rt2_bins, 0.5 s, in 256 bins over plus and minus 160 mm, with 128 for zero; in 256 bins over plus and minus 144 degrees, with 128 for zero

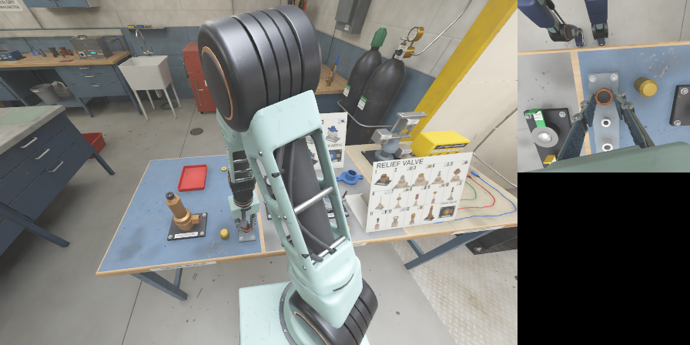R 338 137 924, 0 0 -100, -21 98 0, 37. Base. Camera 1 126 1575, 69 -8 -72, -12 -99 0

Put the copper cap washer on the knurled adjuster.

0 132 161 186 128 128 128 207 128 128 128
